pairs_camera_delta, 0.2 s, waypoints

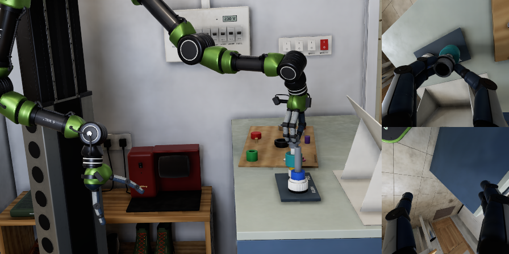R -215 240 1573, 60 79 17, 75 -62 23, 126, tips 0 -75 146, 12 74 147, -12 74 147. L 332 35 1641, -9 99 7, 58 -1 81, 30, tips 0 25 145, 12 -23 146, -12 -22 147. Base. Camera 1500, -5 -97 -26

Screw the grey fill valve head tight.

R: position x=-1 y=+1 z=+0 rotation rx=+0.3 ry=+0.2 rz=-0.1 thumb thumb_x=+0 thumb_y=+0 thumb_z=+0 index index_x=+0 index_y=+0 index_z=+0 middle middle_x=+0 middle_y=+0 middle_z=+0 | L: position x=+1 y=+1 z=-4 rotation rx=+3.1 ry=+57.8 rz=+14.1 grip=-14 thumb thumb_x=+0 thumb_y=-15 thumb_z=-5 index index_x=+0 index_y=+11 index_z=-4 middle middle_x=+0 middle_y=+12 middle_z=-4 | base forward=+0 left=+0 turn_left=+0.0
